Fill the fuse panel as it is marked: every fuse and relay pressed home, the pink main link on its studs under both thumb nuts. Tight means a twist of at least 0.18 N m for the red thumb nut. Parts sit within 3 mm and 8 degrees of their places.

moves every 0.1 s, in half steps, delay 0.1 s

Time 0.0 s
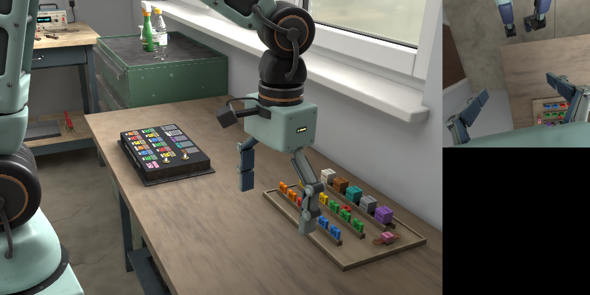C525 R521598406500600501446499584138e443489393

hold
B500501500
B502504499
B504509497
B506514496
B507518495
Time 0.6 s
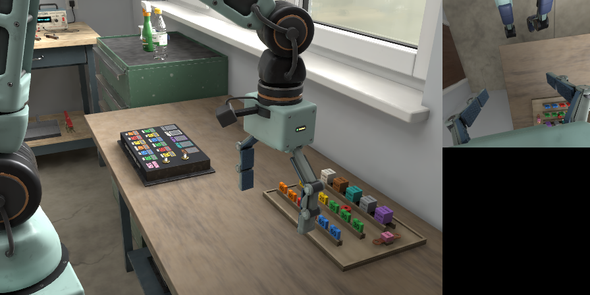C525 R521598407500600501446499584138e443489395

B509522494
B510526492
B512529491
B513531491
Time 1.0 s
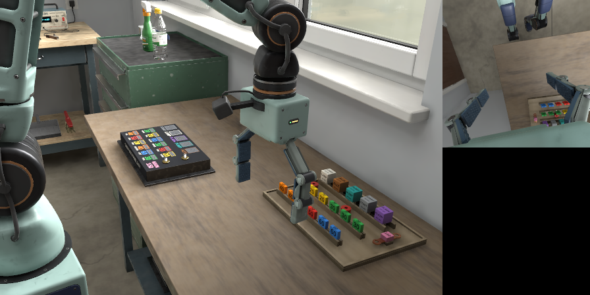C525 R519598416500600501448499585138e441489408

B514533491
B514536490
B515537489
B515537489
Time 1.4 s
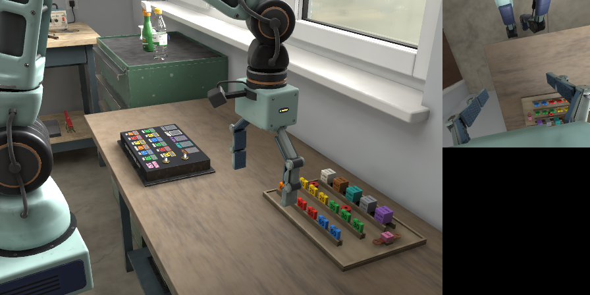C525 R518598427500600501450499587138e439489419

B515537489
B515538489
B515536490
B515534490
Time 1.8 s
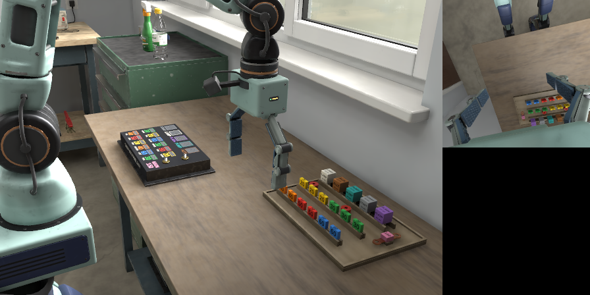C525 R516598443500600501453499588138e437489440

B514533491
B513531491
B511528492
B509524493
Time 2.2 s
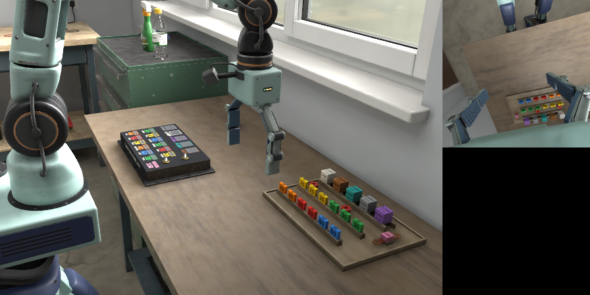C525 R515598455500600501456499590138e436489453

B508520494
B507516495
B505512496
B503508498
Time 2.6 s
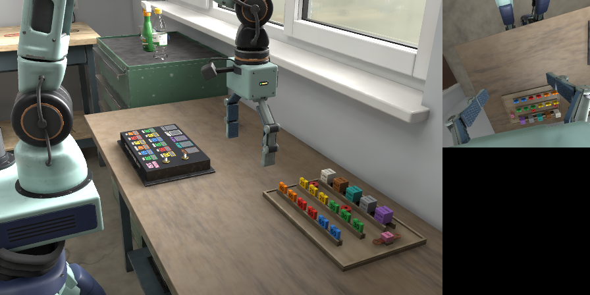C525 R515598462500600501457499590138e436489460

hold
hold
hold
hold
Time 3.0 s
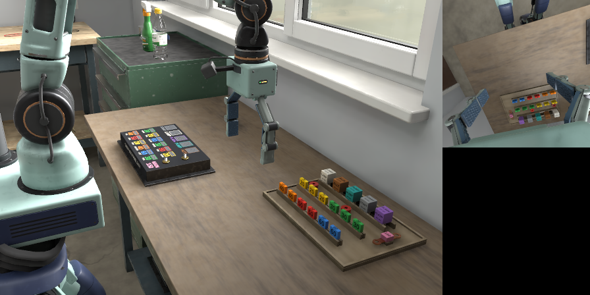C525 R515598463500600501458499591138e436489462

hold
R503504508500484500460
R506506516500468500460
R512512527500462500460
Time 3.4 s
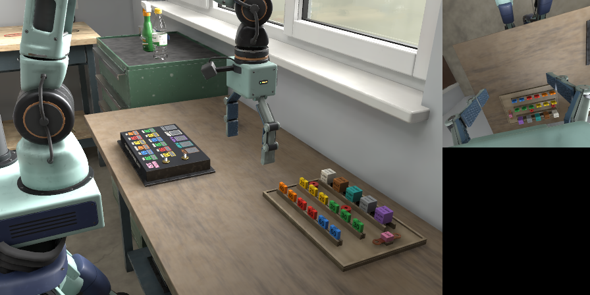C525 R515599464500600501450499587132e437489462

R519516537500462500460
R525524552500462500460
R528528562500464500460
R530530567500464500460
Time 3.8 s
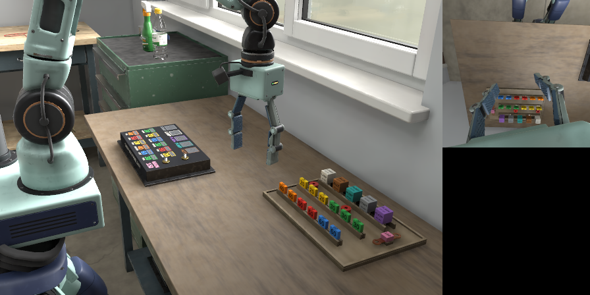C525 R518602472500600501430499572085e441490465

R530530567500462500460
R530530567500462500465
R531528565501464498500
R532530568501462498500
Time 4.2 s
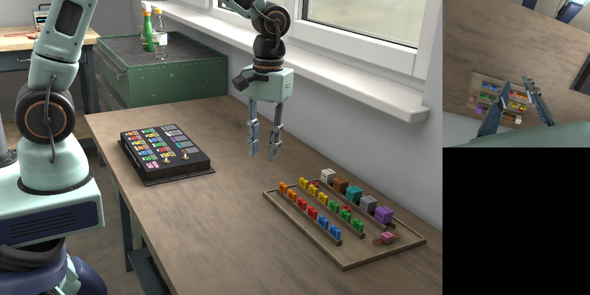C525 R525609487499600500413499550027e451495470

R532530568501462498500
R532530568500462500500
R531532565500464500500
R529534565501462498500
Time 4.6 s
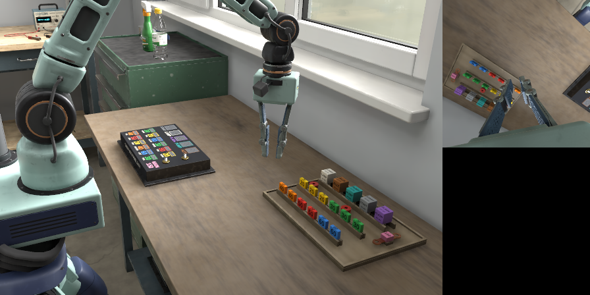C525 R532616503499600500402499520021e463502478

R528536562501462498500
R528540562501462498500
R528546558501464498500
R523552549501462498500
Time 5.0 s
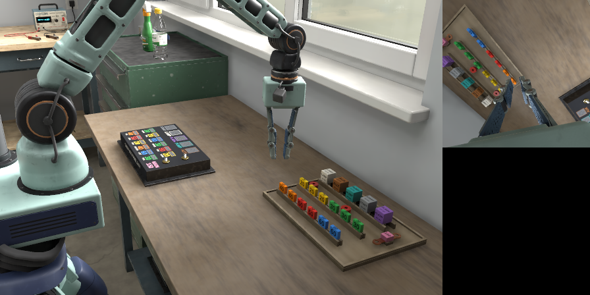C525 R538623515499600500400499495021e470509482

R517552538500462500500
R508546521500464500500
R503536508503466499500
R502522501503478499500
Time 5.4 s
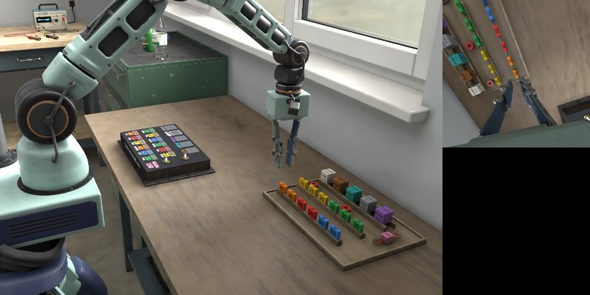C525 R541635524500600499407499464021e478518486

R501512498
R500506500
hold
hold
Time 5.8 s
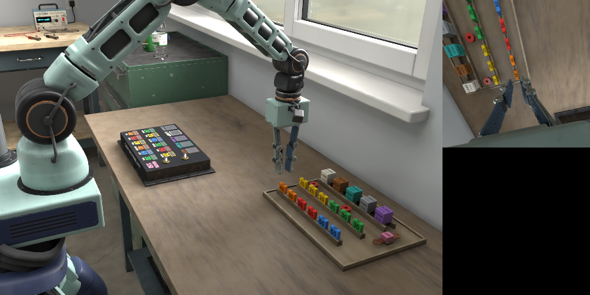C525 R542638523500600500409500458021e479519486

hold
hold
R501510498
R500524496
R501538492
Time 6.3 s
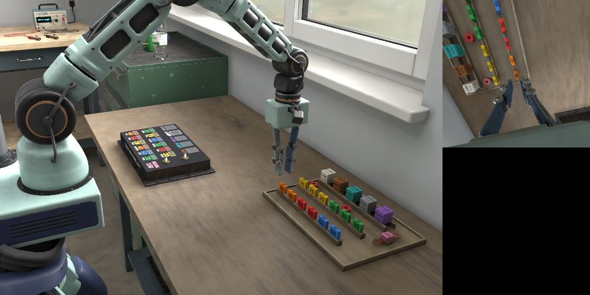C525 R542640523500600500409500458021e480520486

R503544493
R502542494500502500500
R501532498
R500520500
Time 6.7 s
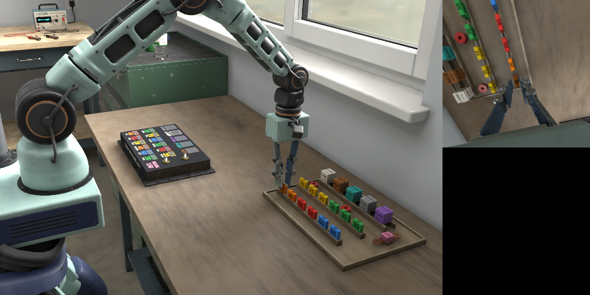C525 R542649522500600500409500459021e483524487

R500510500
hold
hold
R500500500500500500479
hold
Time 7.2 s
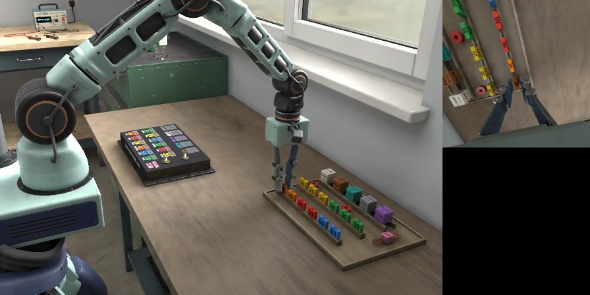C525 R542650522500600500409500459021e483524487

hold
hold
hold
hold
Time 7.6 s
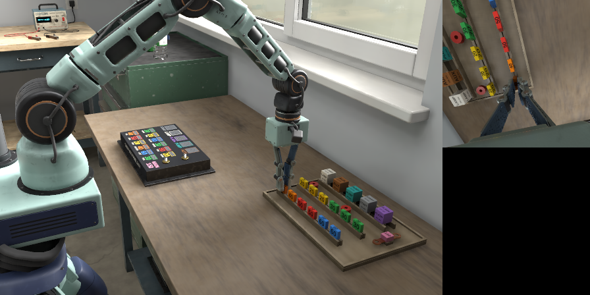C525 R542650522500600500409500459008e483524487

hold
hold
R500490500
R500478500
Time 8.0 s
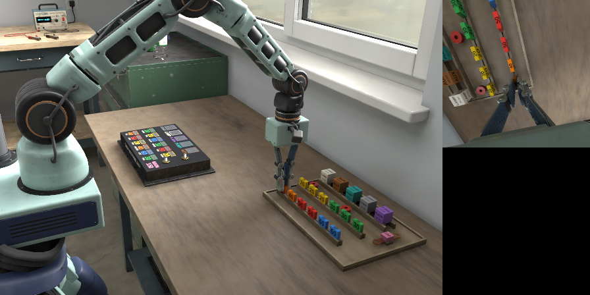C525 R542650522500600500409500459007e483524487

R497458501
R494442504
R473432521
R448434541
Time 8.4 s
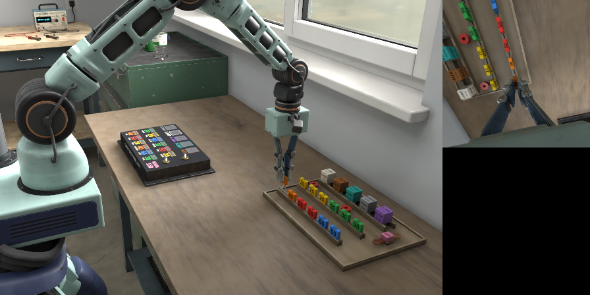C525 R542642522500600500409500459007e480520485

R428454556
R418476565
R414494570
R413498571500500500500
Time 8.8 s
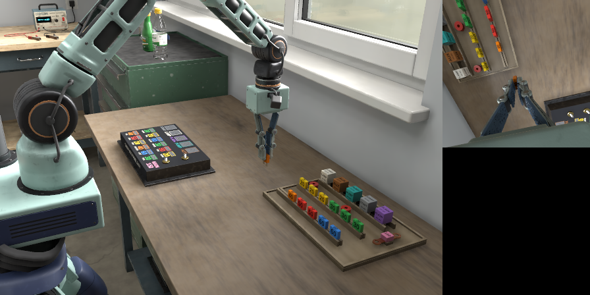C525 R525631535500600500409500459007e468510490

R414500570e456486538
R414500570
R414500570
R414500568
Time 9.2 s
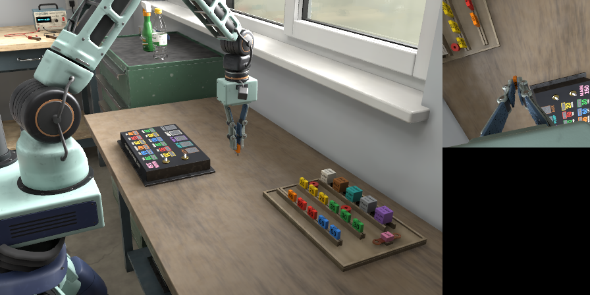C525 R506631551501600500409500459007e459508498

R414500570
R414500570
R413500571
R414502570
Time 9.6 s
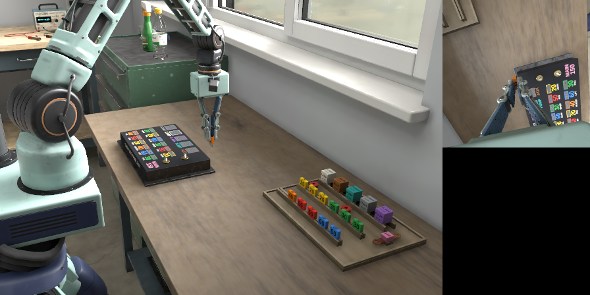C525 R487631565500600499409500459007e451508505

R412500569
R412500569
R413500571
R415500570
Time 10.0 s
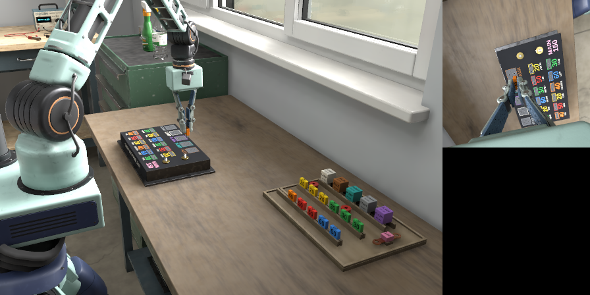C525 R470631579500600499409500459007e446510511

R414500570
R411500571503500499500
R411500571
R414500570
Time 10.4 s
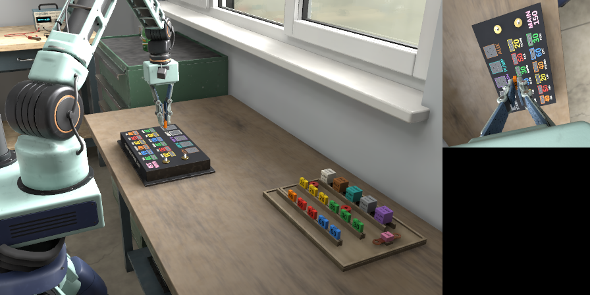C525 R451631594500600499409500459007e438515520

R417502567
R424506561
R438514548
R457520534
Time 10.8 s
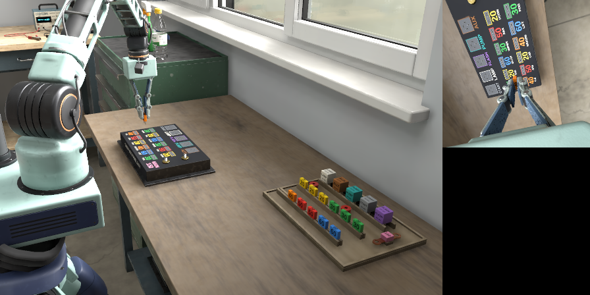C525 R433632608500600499409500459007e430523529

R480522517
R495520507
R500516500
R501508498
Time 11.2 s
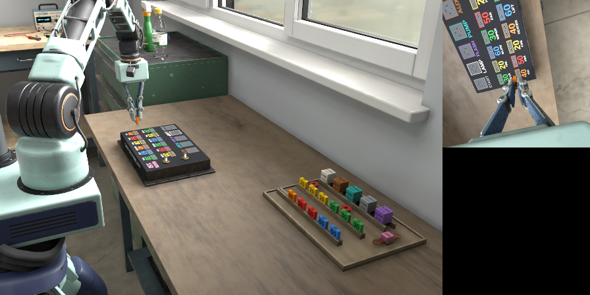C525 R427636613500600500409500459007e427528534

hold
hold
R500500500498500499500
hold
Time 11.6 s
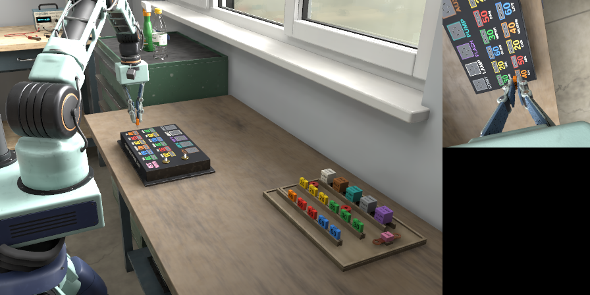C525 R427637612500600500409500459007e427528534

hold
hold
R497506497
R492512492
R492510492
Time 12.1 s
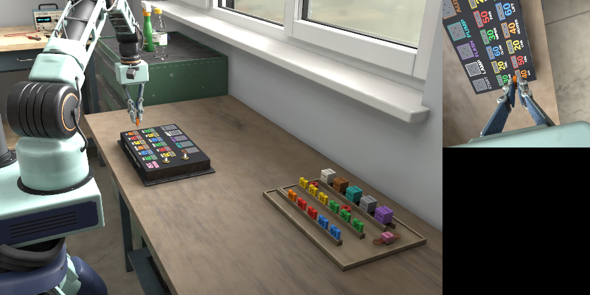C525 R427638612500600499409500459007e427529534

R496506494
R499502497499500502500
hold
hold
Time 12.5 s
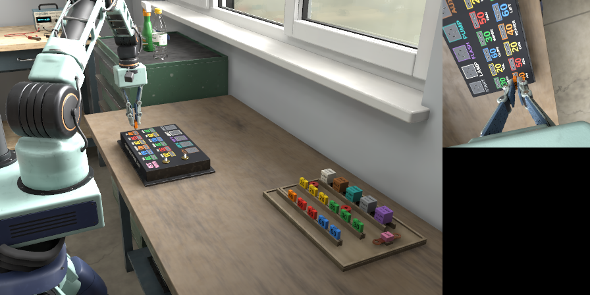C525 R426639611500600499409500459007e427528534

hold
hold
R500506500
R500512500501500503500
R500512500
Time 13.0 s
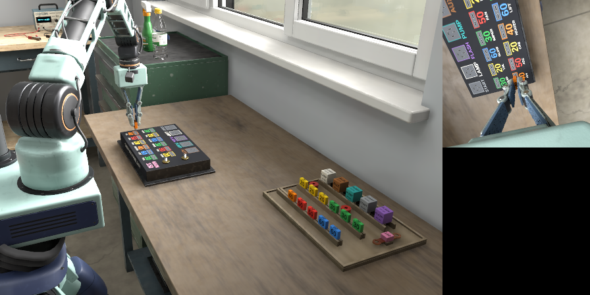C525 R426640611499600499409499459007e427529534

R500510500
R500512500
R500512500
hold
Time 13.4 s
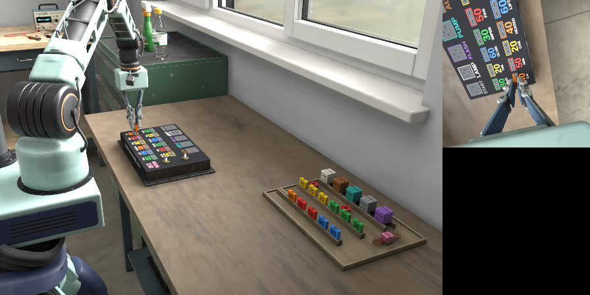C525 R426642611499600499409498459007e428530534

hold
hold
R500516500
R500528500
R498528499
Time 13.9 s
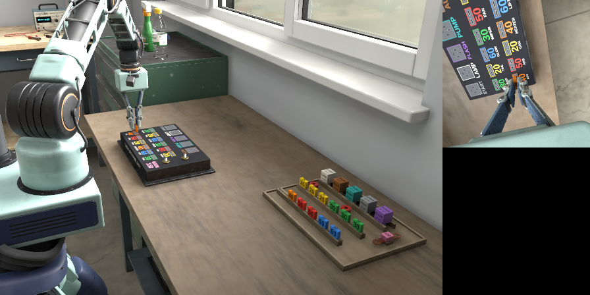C525 R426644611499600499409499459007e428531535

R498526499500500500500
hold
R500516500
R500508500
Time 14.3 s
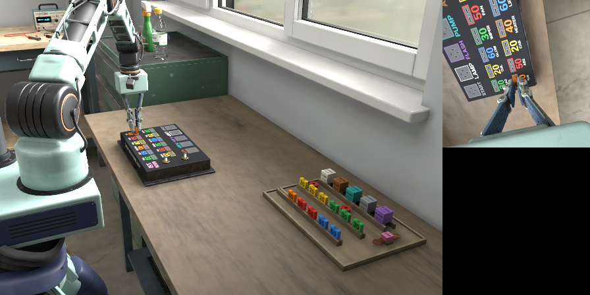C525 R426645611499600499409499459007e428531535

R500498500
R500496500
hold
hold
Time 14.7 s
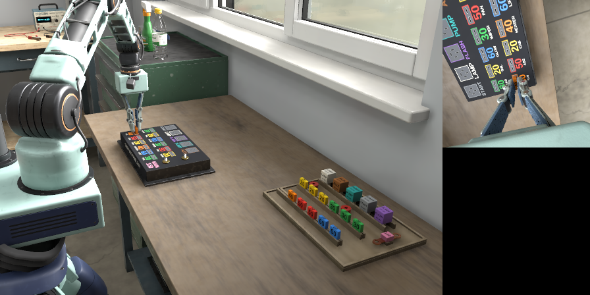C525 R426645611499600499409499459007e428531535

R500498500500500500513
hold
R500496500
R500492500
R500476500
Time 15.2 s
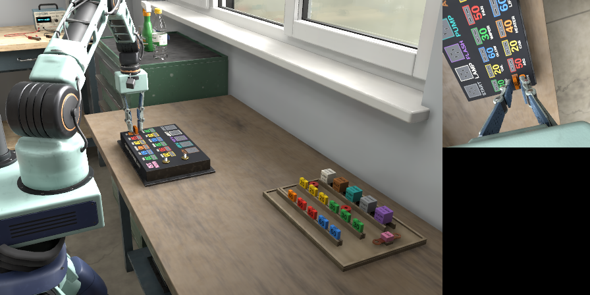C525 R426644611499600499409499459021e428530535

R504464495
R525470478
R549484458
R569492440e527458463
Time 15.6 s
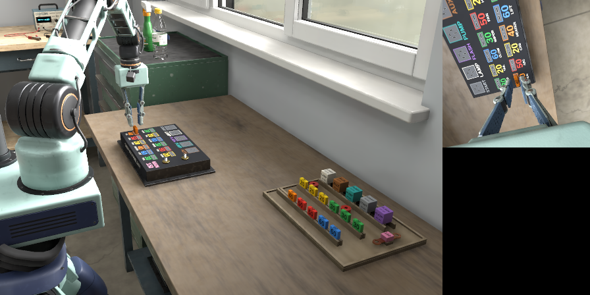C525 R429638608499600499409499459021e430524530

R580496430
R582498426
R584500425
R584500427
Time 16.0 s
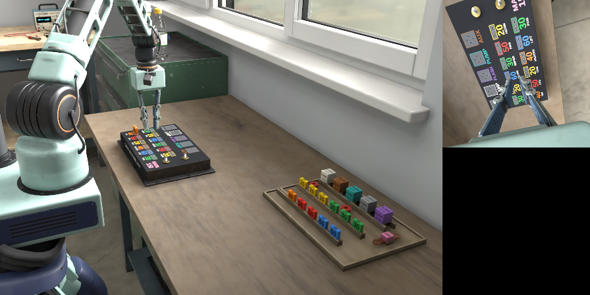C525 R446637593499600500409499459021e438516521

R584500425
R582500426
R582500426
R583500429
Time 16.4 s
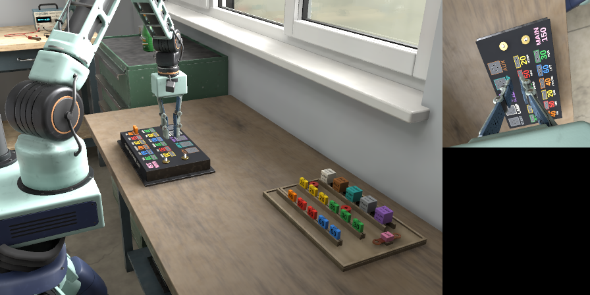C525 R465637577499600500409499459021e446510511

R584500427
R582500426
R582500426
R584500427
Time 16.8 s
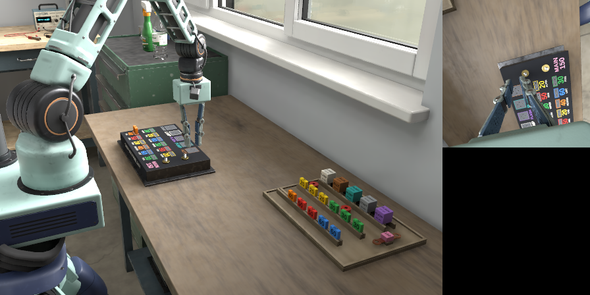C525 R480637563499600500409499459021e452508505

R583500429
R581500428
R581500428
R584500427
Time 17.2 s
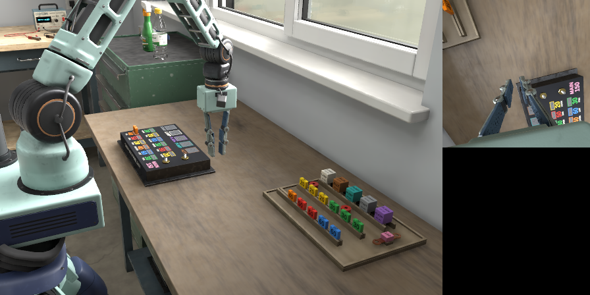C525 R501637545499600500409499459021e461508494

R584500427
R581502428
R582502426
R584500427e532514472
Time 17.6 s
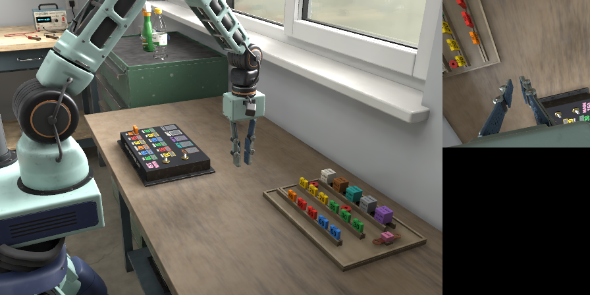C525 R516637532499600500409499459021e467509488

R584500425
R583500429
R583500429
R577504431
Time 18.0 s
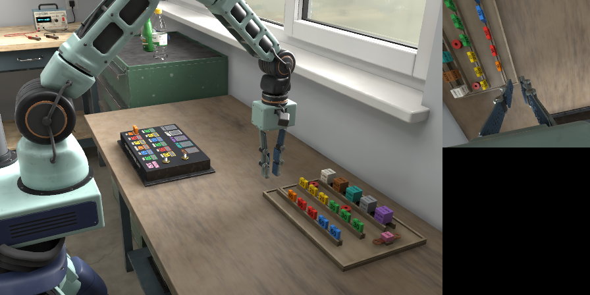C525 R537637514499600500409500459021e477514479

R567512440
R549520458
R531526474
R514524488
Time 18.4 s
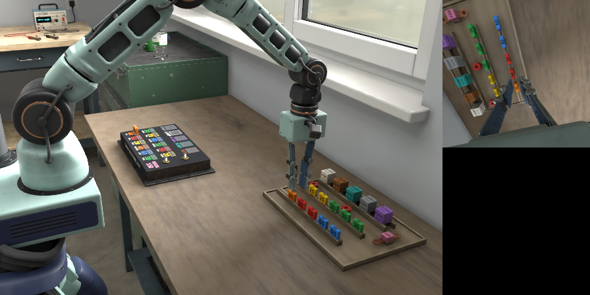C525 R549640503499600501409500459021e483519475

R504514495
R500506500
hold
hold
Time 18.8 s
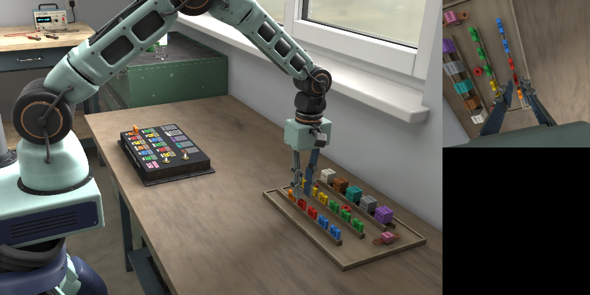C525 R551643501500600500409500459021e485521475

hold
R502510501
R504522502
R502528501
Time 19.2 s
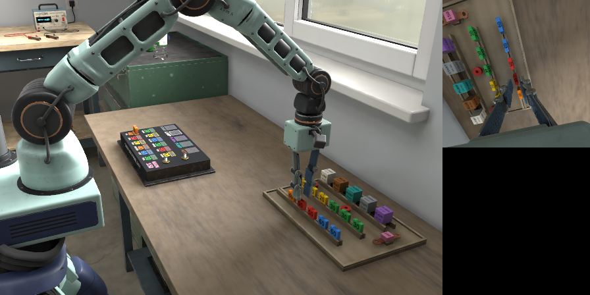C525 R551645501500600500409500459021e485522475

R500528500
R500518500
R500510500
hold
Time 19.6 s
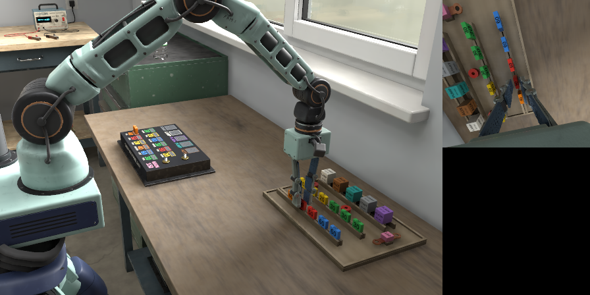C525 R552650502500600500409500459021e487525476

hold
R500500500500500500479
hold
hold
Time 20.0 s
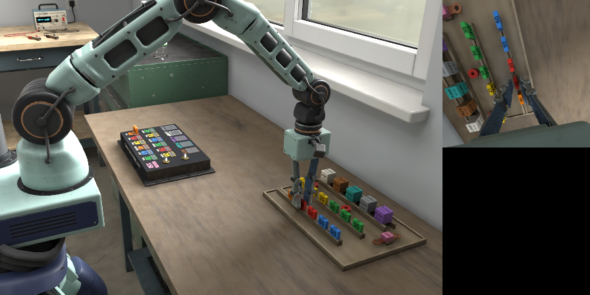C525 R552650502500600500409500459015e487525476

hold
hold
hold
hold
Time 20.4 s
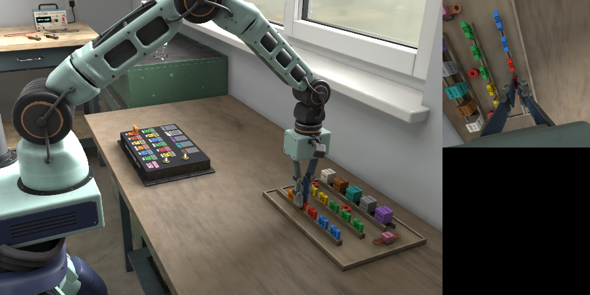C525 R552650502500600500409500459008e487525476

hold
R500490500
R500478500
R500460500
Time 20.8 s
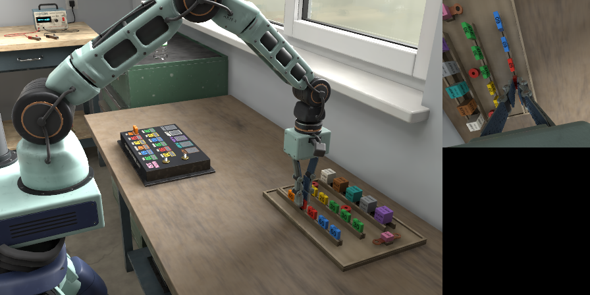C525 R552648502500600500409500459007e487525476

R494444504
R473432521
R449434543
R431454560
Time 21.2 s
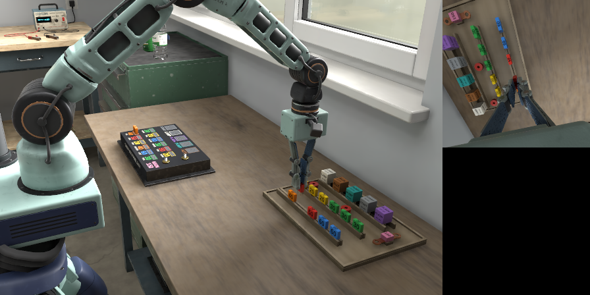C525 R546634506501600501409501459007e479515476

R419478567
R415492572
R415498572
R415500570
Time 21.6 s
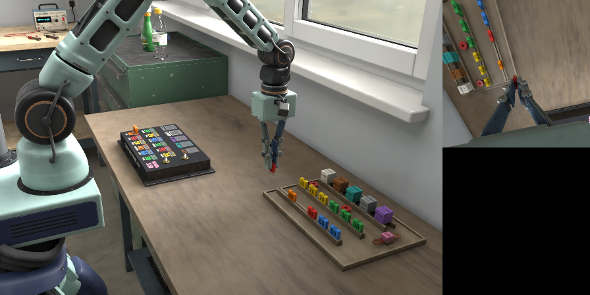C525 R530631519500600500409500459007e471509480

R415500570
R414500570
R415500570
R415500572
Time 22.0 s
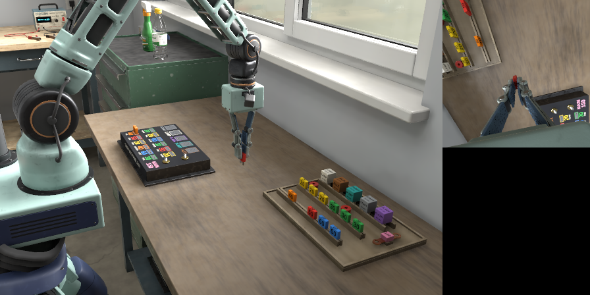C525 R509631537500600500409500459007e461505489

R415500570
R413500571e464496539
R415500570e464500539
R415500572
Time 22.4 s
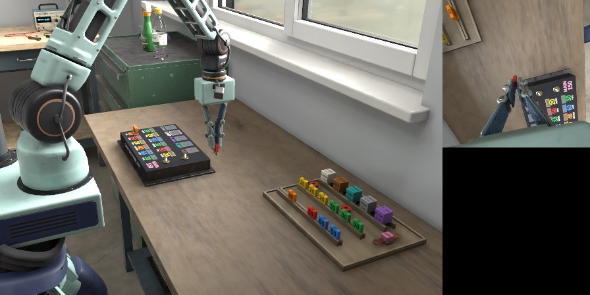C525 R490631552500600500409500459007e453504497

R415500570
R415500572
R415502570
R415500572
